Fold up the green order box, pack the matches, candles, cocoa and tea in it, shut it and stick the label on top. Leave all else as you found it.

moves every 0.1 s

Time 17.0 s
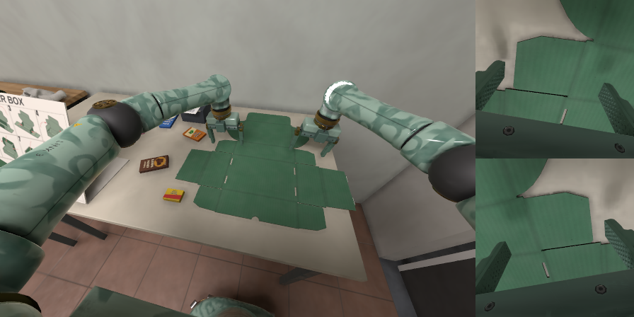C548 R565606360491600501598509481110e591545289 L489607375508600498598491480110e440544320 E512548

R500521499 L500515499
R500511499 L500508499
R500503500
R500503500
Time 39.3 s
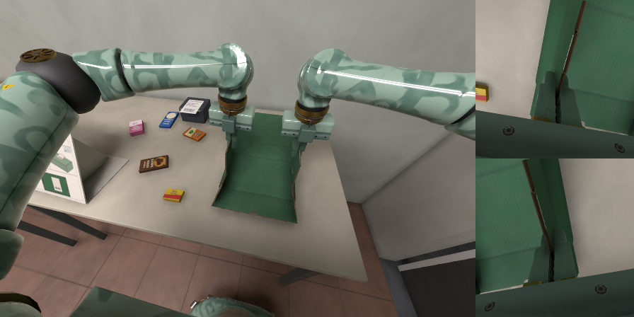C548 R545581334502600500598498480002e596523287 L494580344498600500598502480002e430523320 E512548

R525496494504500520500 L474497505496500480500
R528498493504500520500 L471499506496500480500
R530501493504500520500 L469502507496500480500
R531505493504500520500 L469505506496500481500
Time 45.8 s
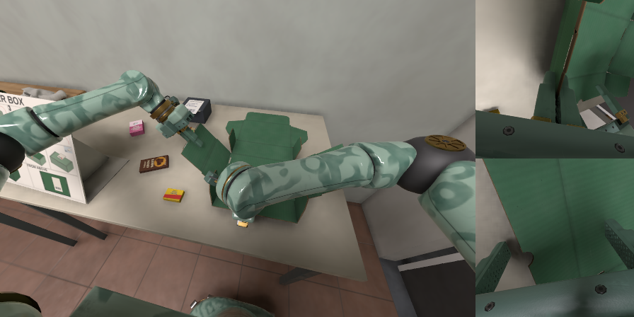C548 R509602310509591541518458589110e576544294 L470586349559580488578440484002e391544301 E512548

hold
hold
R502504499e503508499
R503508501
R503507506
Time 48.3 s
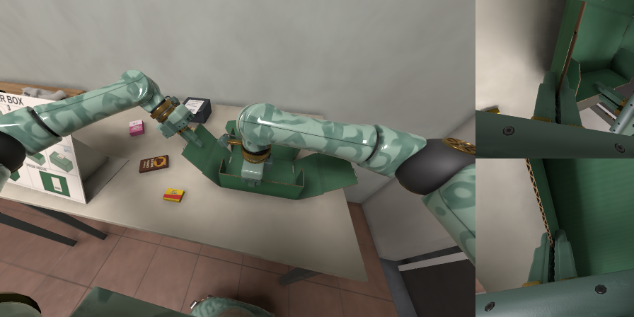C548 R511598320501600502520498598003e579544293 L470586349559580486578440484002e391544301 E512548

R500509497 L498497501
L491487502
L483476505501501500505
L481472510503506501500
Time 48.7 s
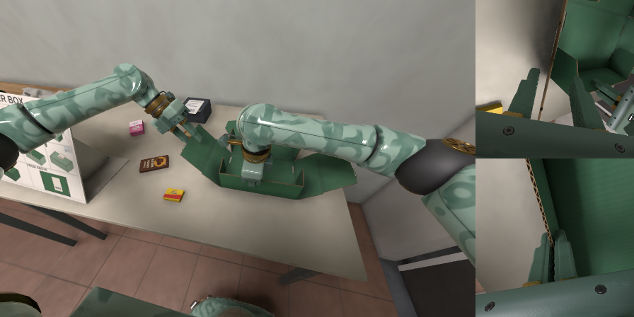C548 R511598321501600502519498598003e579544294 L466581350559580487578440484035e389542301 E512548

L484473515504510503506
L494482518505514504500
L502491519506516505507
L506497519507517505500
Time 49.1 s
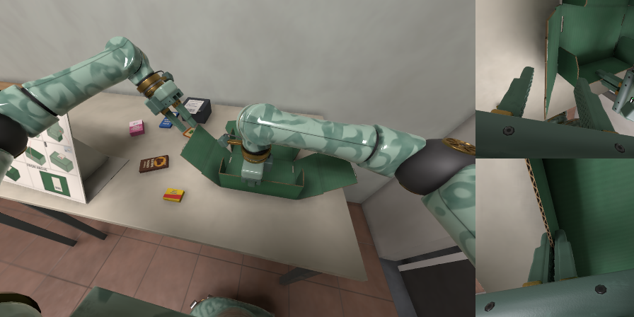C548 R511598321501600502519498598003e579544294 L462573357552584483576445465048e396538306 E512548

L506498519507517505507
L505498519507517505500
L505498519507517505507
L506498520507518505500
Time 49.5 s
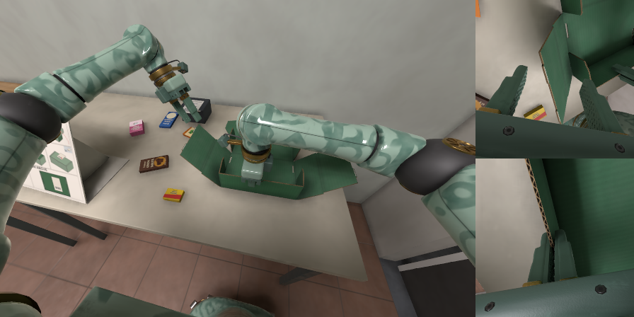C548 R511598321501600502520498598003e579544294 L464572365541589479567455441062e408536314 E512548

L506498520507517505507
L507498519508517504500
L508500517508517504506
L512505512507517505500
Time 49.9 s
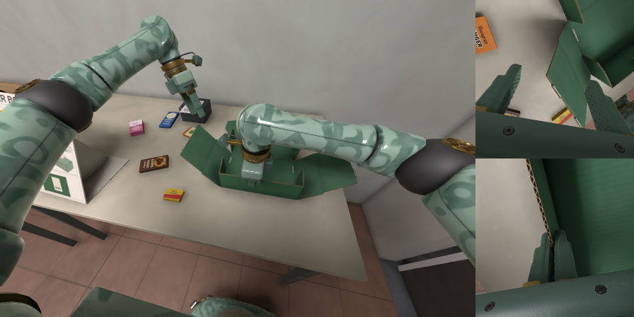C548 R511598321501600502520498598003e579544294 L467571373531593480552466422075e422533319 E512548

L516510507507517505507
L519514503508517505500
L522516500508517505507
L523516499507517504500
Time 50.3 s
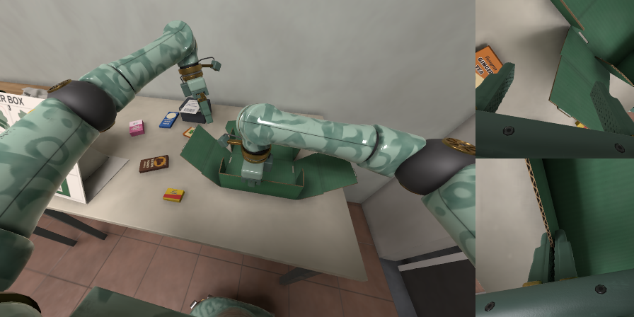C548 R511598321501600502520498598003e579544294 L475576375519597483532478408089e432534321 E512548

L523516499507517504507
L522517499507516504500
L523517499507516504507e515505500
L523517499507517505500
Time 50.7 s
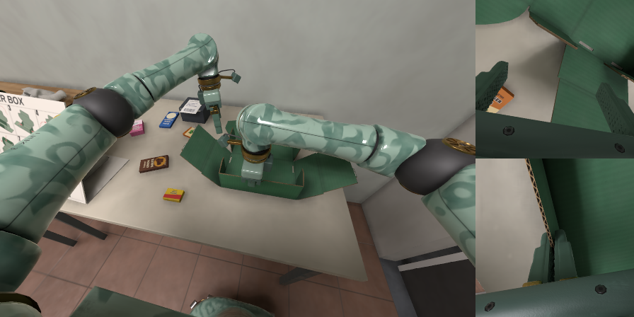C548 R511598321501600502519498598003e579544294 L484583374509599489510488401103e439538321 E512548

L523517499507517505506
L523522499507517504500
L521528499507515503500
L514535499505510502500
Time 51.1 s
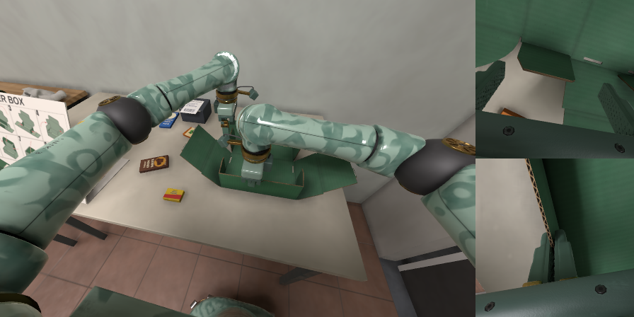C548 R511598321501600502520498598003e579544294 L494593374501600498486498401109e446543321 E512548

L507538500502505501500
L502533500
L501524500
L500512500
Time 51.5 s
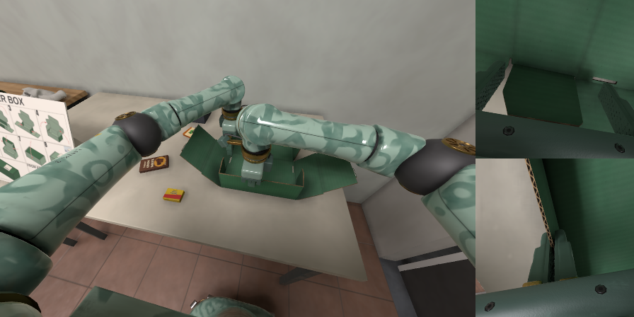C548 R511598321501600502519498598003e579544294 L496607374500600500481500402109e449550319 E512548

hold
hold
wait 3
L499500501
hold
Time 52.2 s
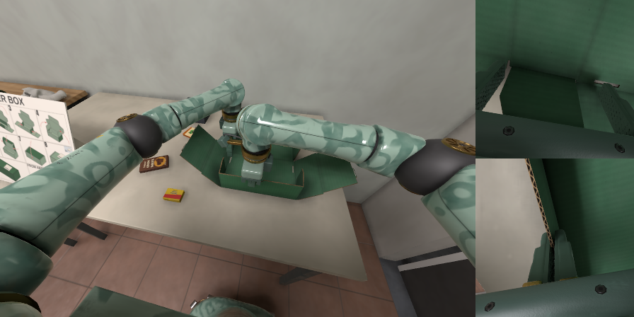C548 R511598321501600502519498598003e579544294 L495608374500600500481500402109e449550319 E512548

L500500501
hold
hold
L498497498
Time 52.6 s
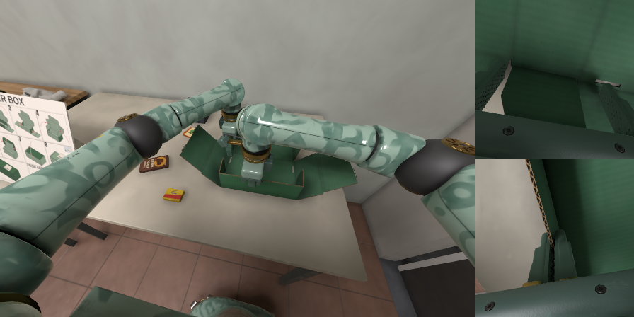C548 R511598321501600502519498598003e579544294 L495608374500600500481500402109e449550319 E512548

L495495496
L495493496
L498491495
L499489495
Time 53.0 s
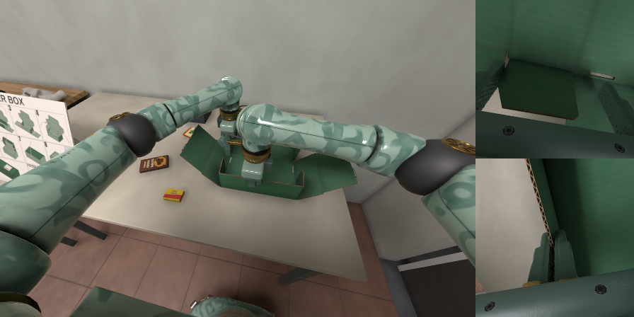C548 R511598320501600502519498598003e579544293 L494605373500600500481500402110e445549320 E512548

L499489493
L499487492
L498485490
L498484487
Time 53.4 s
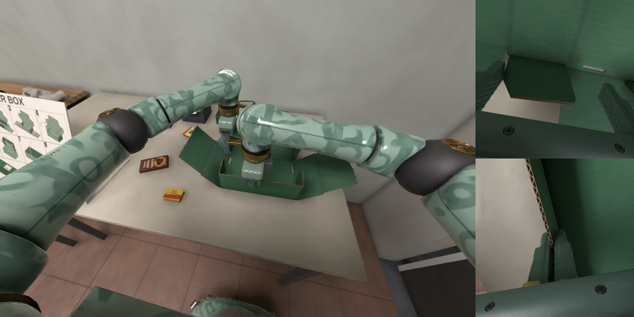C548 R511598320500600501519499598003e579545293 L493599370500600501481501402110e441547320 E512548

L497484485
L497485481
L496486478499500500494
L496490476
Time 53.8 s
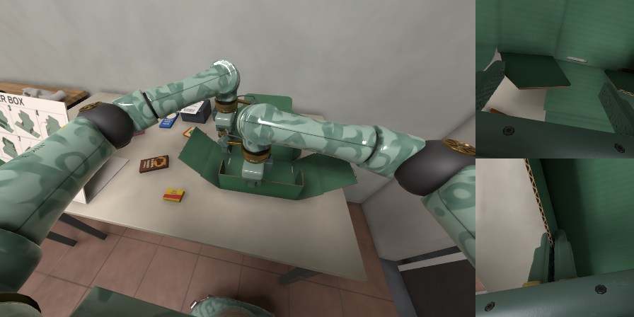C548 R511598320500600500519500598003e579545293 L492592363501600502482502402107e434544320 E512548

L496493475498500501485
L496497475
L495501476497500500489
L496504478
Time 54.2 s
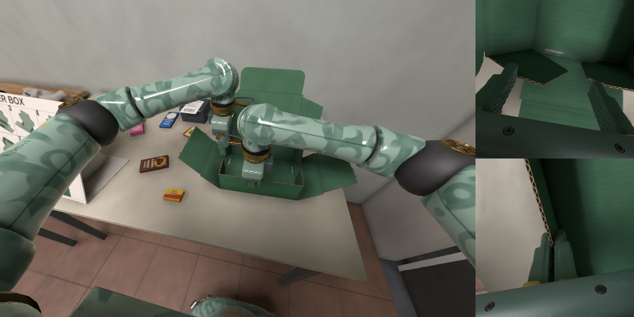C548 R511598320500600501519499598003e579545294 L490589354500600502482502402083e427542320 E512548

L497506481498500500486
L498508484498500501500
L499508488498500501492
L499508491
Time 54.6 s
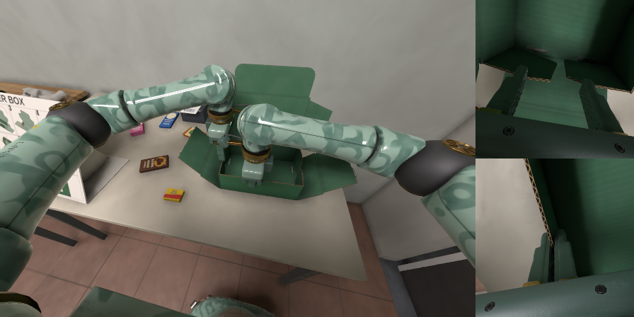C548 R511598320500600501519499598003e579545294 L490591347500600501482501402061e424543319 E512548

L499507494
hold
hold
hold
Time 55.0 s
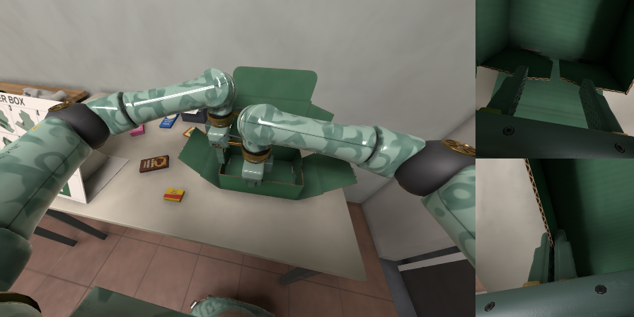C548 R511598320500600501519499598003e579545294 L489592346500600501482501402061e423543319 E512548

R500508499499501500527
Re499509499
hold
hold
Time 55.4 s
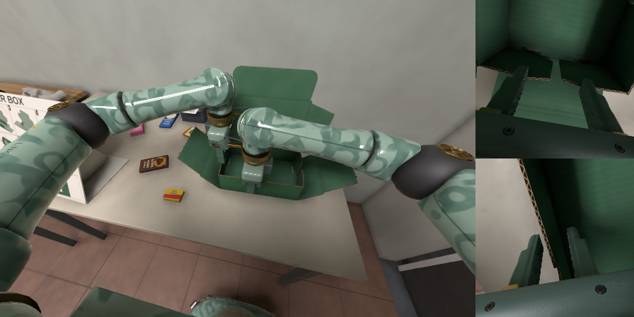C548 R511600320500600500519500598030e579547293 L489591346500600500482500402061e423543319 E512548

R500491499
R500477499
R505464500499503501500
R515459500497507504503
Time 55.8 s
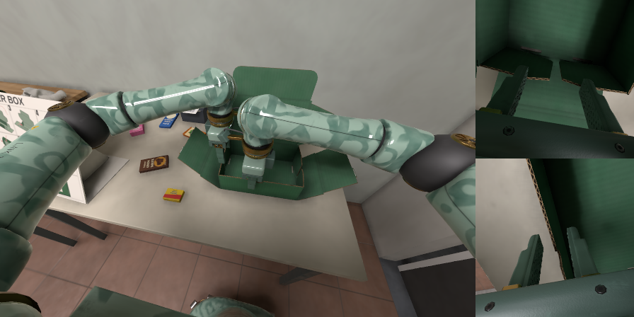C548 R512592320499600500521500598030e581540294 L489592346500600500482500402061e423543319 E512548

R525463500495511506505
R531474500494515508500
R534482501494516509503
R535485500494516509500
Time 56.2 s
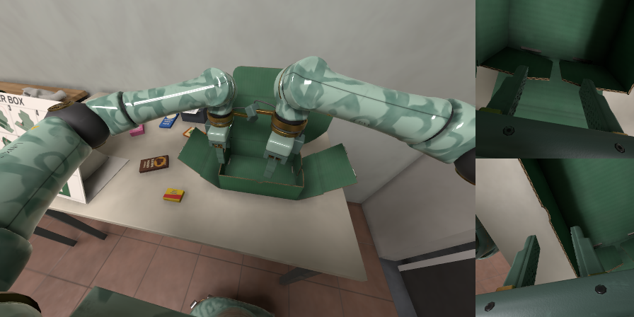C548 R524580320488599494539511591038e595534289 L489592346500600500482500402061e423543319 E512548

R535485500493516508503
R534485500493516508500e531501480
R534485501494516509503
R534485501494516509500
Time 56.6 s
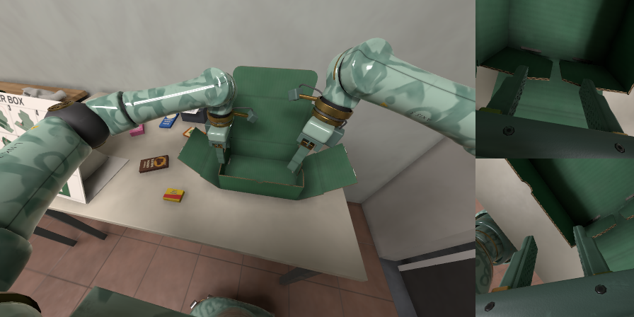C548 R539573320473596489557525578044e609534280 L489591346500600500482500402061e423543319 E512548

R534485501493516509503
R534486501493516508500
R534491502494516508503
R534498503494516509500
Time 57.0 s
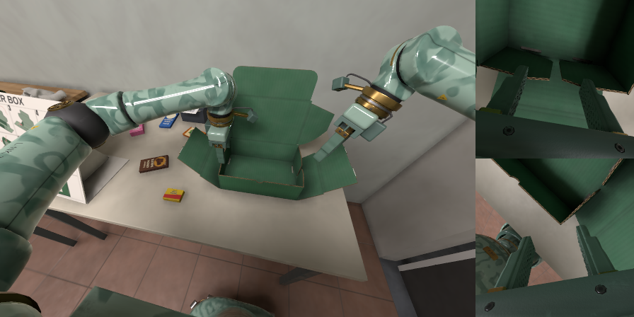C548 R553567321458590489570539560050e619533270 L489592346500600500482500402061e423543319 E512548

R533505503494516509503
R533510503494517508500
R533513504494517508503
R533514504494516509500
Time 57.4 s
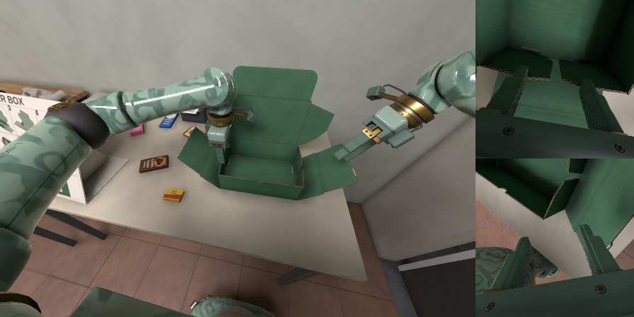C548 R567571322445583493576553538056e626537260 L489591346500600500482500402061e423543319 E512548

R534515505494516509503
R533515505494516509500
R533514504494516509503
R534514504494516508500
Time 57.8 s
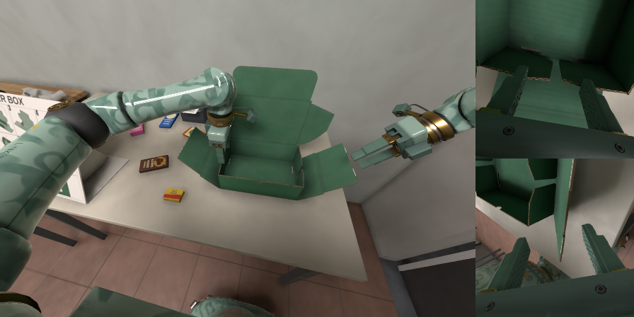C548 R582577324433574500574566514062e630542252 L489591346500600500482500402061e423543319 E512548

R533515505494516508503
R530519506494517509500
R517525507495514507500
R497531507497508504500
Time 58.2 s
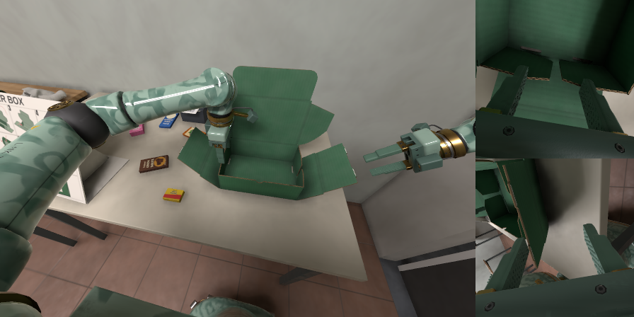C548 R593585326426566511566575492065e631546248 L489591346500600500482500402061e423543319 E512548

R483530506499504502500
R482524504
R489514502
R495506501
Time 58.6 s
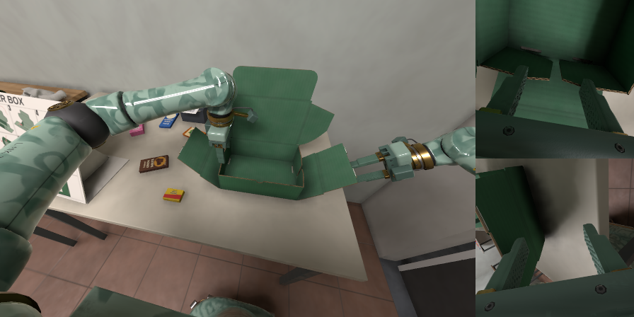C548 R587596328425565512564576489065e630551249 L489591346500600500482500402061e423543319 E512548

hold
hold
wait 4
R500500501
hold
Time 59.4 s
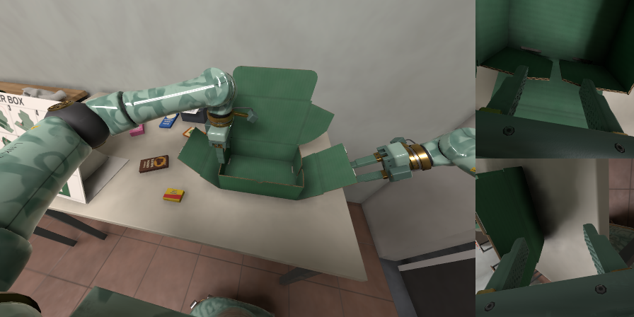C548 R587596328425565513564576489065e630551249 L489592346500600500482500402061e423543319 E512548

hold
hold
R488505502
R477509504499500499500
R473502505500500497500
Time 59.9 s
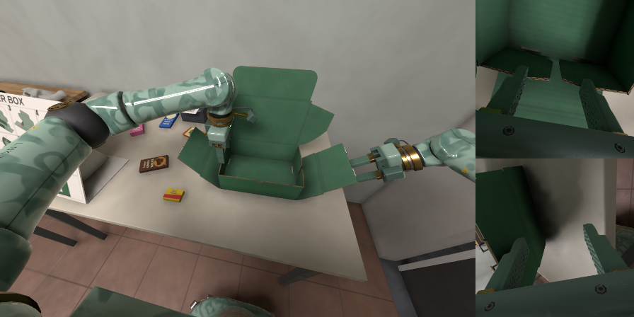C548 R582598329425566512565576489065e629552250 L489592346500600500482500402061e423543319 E512548

R475490506501502495500
R476483507501503494500e500487505
R475482507502503493500
R467481511504504491500
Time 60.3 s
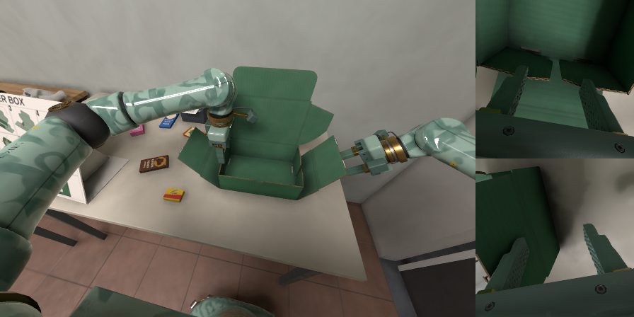C548 R572593332432571516571570488065e629548253 L489592346500600500482500402061e423543319 E512548

R460483513505506488500
R458489514505507485500
R459496513504506483496
R465504511503504482500
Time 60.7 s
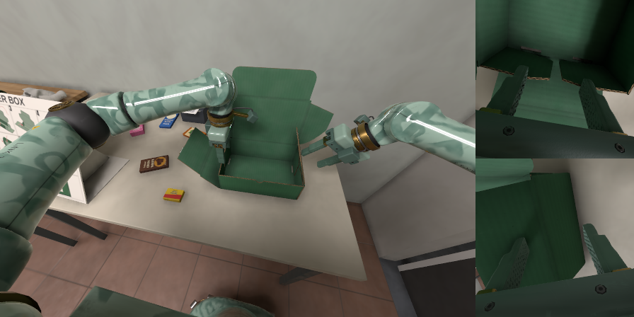C548 R555588337450582526583555486061e624543263 L489592346500600500482500402061e423543319 E512548

R473510508501502481495
R481515505499501481500
R488518504499501480491
R494520503499501480500
